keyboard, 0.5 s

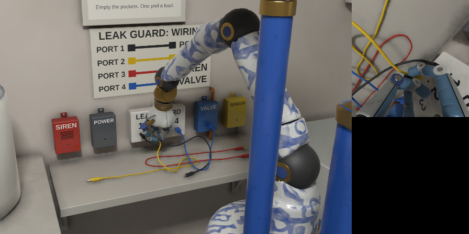R -55 551 1245, -13 95 29, -42 -32 85, 14, tips 0 28 102, 7 -1 130, -9 -1 129. Camera 613, 0 35 94, 100 -1 0

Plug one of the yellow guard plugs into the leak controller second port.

> a2 r6 w5 x1
